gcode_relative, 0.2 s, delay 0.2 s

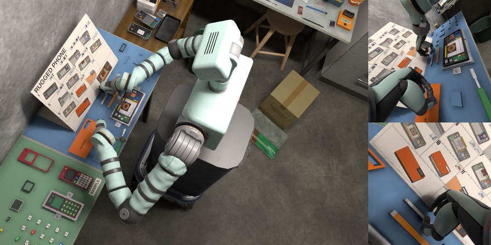R 453 11 821, 0 0 -100, 100 1 0, 5, tips 14 27 91, 15 52 92, 5 36 62. L 374 198 862, 0 0 -100, -64 77 0, 0, tips 15 -35 88, 16 -43 90, 5 -36 60. Base. Camera 80 625 2297, -1 -40 -92, -91 -38 17

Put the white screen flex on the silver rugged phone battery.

T1 G91 G1 X0.1 Y1.7 Z-5.5 A0.0 B0.0 C0.0 S4.4
T2 M100 (thumb) -2.1 7.6 7.1
T2 M100 (index) -2.1 -6.2 7.2
T2 M100 (middle) 0.0 0.0 -1.5
